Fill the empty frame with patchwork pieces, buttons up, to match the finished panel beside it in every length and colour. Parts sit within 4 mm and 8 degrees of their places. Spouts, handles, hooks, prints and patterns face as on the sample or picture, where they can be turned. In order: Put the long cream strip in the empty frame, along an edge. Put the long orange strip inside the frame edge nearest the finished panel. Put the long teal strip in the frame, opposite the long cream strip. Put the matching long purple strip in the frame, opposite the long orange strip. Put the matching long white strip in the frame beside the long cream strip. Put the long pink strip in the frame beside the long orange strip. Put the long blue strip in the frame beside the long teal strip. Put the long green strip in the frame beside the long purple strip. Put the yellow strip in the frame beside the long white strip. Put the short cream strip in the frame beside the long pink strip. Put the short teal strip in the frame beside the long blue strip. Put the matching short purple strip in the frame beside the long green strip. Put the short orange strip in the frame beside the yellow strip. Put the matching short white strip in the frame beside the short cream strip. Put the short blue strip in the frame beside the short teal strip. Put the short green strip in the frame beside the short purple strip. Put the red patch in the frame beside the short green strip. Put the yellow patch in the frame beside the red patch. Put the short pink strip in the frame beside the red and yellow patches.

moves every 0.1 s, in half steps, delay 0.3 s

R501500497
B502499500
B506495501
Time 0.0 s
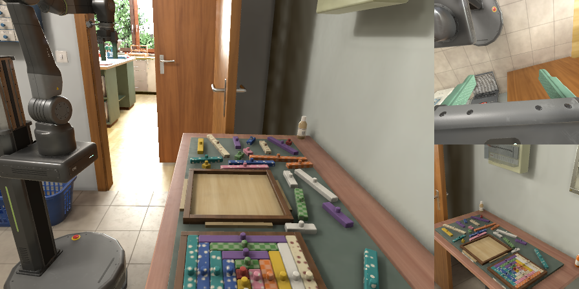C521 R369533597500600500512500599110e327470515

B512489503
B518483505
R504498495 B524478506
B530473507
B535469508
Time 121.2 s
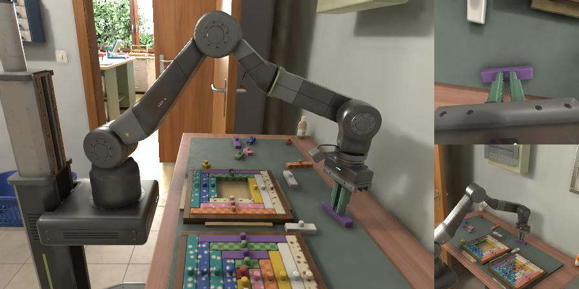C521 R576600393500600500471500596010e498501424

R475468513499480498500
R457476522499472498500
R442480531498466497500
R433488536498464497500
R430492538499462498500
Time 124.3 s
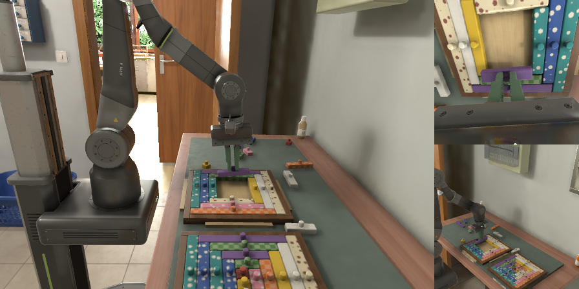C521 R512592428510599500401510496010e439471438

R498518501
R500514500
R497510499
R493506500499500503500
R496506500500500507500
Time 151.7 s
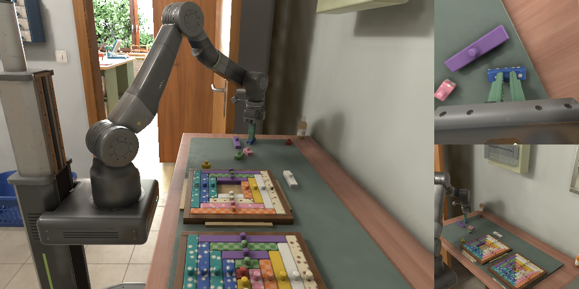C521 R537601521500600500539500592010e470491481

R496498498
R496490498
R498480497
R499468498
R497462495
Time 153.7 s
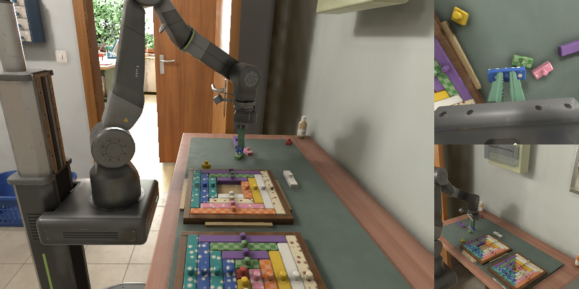C521 R520589466500600507517493598010e449474449

R468500398503490501500
R469502399502490499500
R468502402502490499500
R471504410500488500500
R475510421500488500500
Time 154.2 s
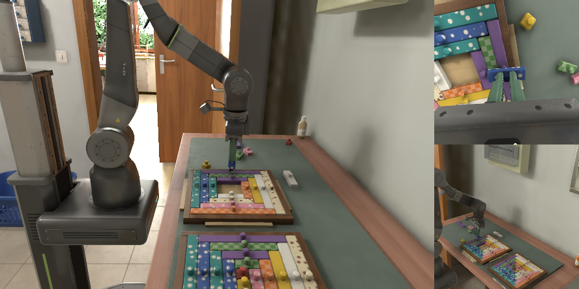C521 R511589438500599511507489599010e441471440

R485512446500492500500
R492512467500494500500
R496506486
hold
R500500500500500500500
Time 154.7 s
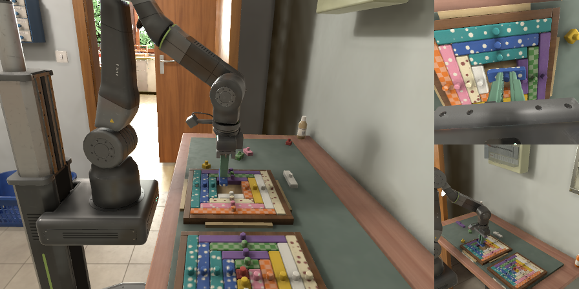C521 R505591418500599513497487599010e440471435

hold
hold
R498506501
R498514501
R500518500
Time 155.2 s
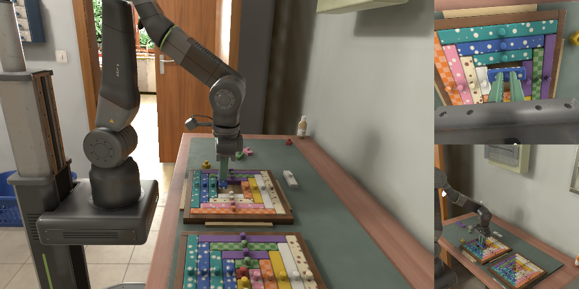C521 R505592417500599513496487599010e441471434

R500516500
R499510498
R500506496498500501500
R499506498491500501500
R498508501483500499500
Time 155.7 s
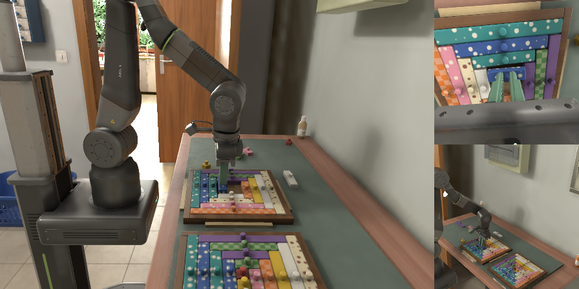C521 R505596417500599513496487599010e444472434

R497510502483500499500
R495512503486500499500
R495510503
R497506502497500499515
R497504499
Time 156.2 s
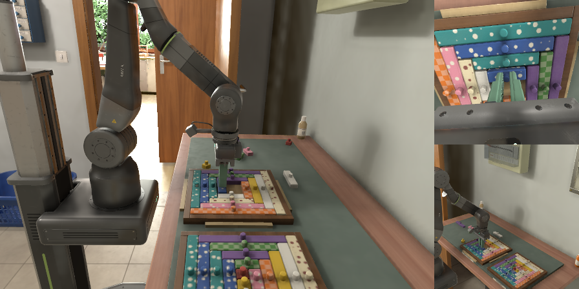C521 R504598417500600502496498600010e445472435

hold
hold
hold
hold
R498482501
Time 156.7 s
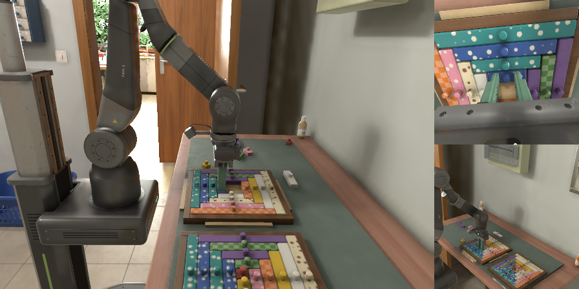C521 R504600417500600500496500600025e445472436

R500466504
R504458518500506500500
R509458537500512500500
R518464564500516500500
R524474586500518500500
R527484598502520499500
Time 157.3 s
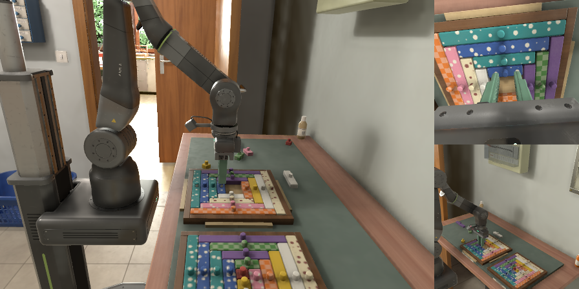C521 R504594418500600500498500600025e440471437

R529492604502522499500
R531496608500522500500
R531500608501520502500
R529502609503520501500
R530506606502522499500
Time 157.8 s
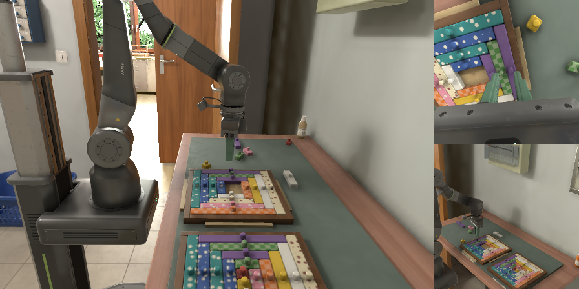C521 R511587441500600499516501599025e438471441

R526510596502522499500
R522512582502520499500
R516514556502516499500
R508514533502512499500
R504508514
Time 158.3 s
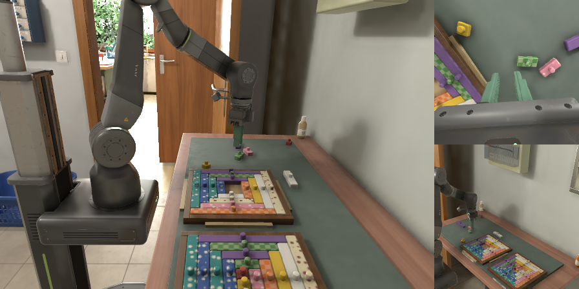C521 R519588470500600499536501593025e448474451

hold
hold
hold
hold
hold
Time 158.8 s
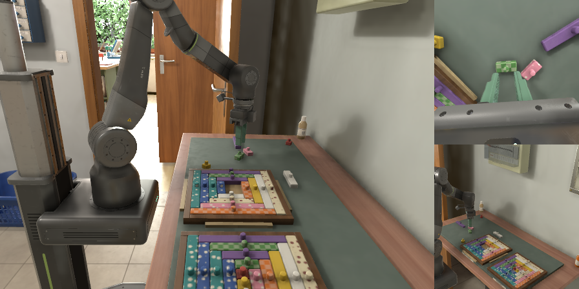C521 R521591479500600500544500590025e452475456

R498500497
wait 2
R499498498
hold
R499506498
R497522499
R498534501
R500536500
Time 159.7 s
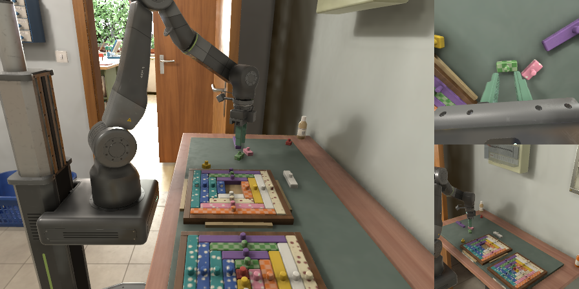C521 R521591479500600500544500590025e452475455

R499532498
R499522498
R499512498
hold
hold
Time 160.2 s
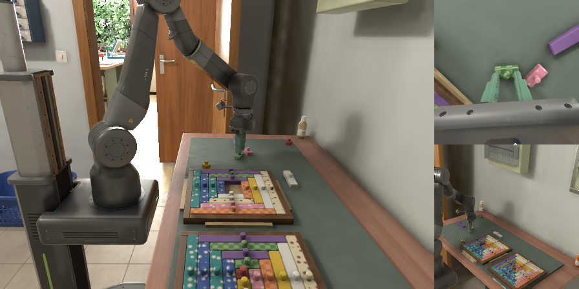C521 R521599479500600500544500590025e457477458

R497498499500500500484
hold
hold
hold
hold
hold
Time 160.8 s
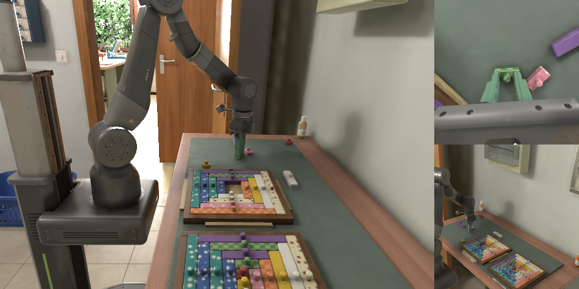C521 R521601479500600500544500590025e458478459

hold
R499500498500500500497
R499500498500500500506
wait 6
R499490498
R499480498
R499470498
R498464497500502500500
R497464488502510499500
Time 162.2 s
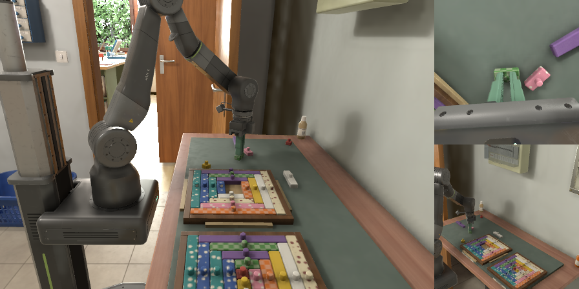C521 R521600479500600500544500590010e458478459

R494468475503518498500
R490476457502526496500
R489482444502532496500
R488490435502534496500
R488494430502534496500
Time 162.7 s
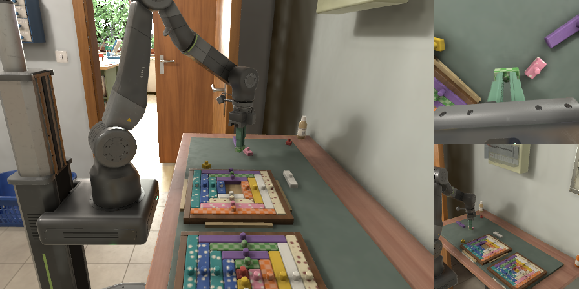C521 R521592476501600501550499586010e452475454

R489496429501534494500
R487498428501534494500
R487500428502534496500
R488500430502534496500
R488500430502534496500
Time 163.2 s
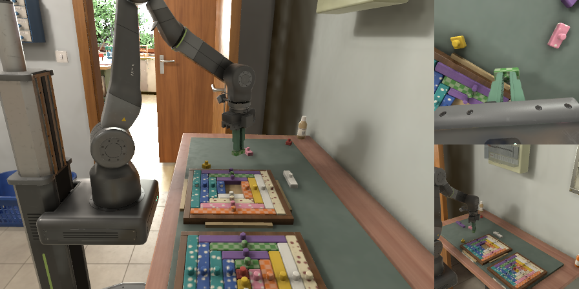C521 R518589459506600503575494566010e444472446

R488500430501534494500
R489500429501534494500
R488502430501534497500
R489506436501534497500
R491510447501534494500
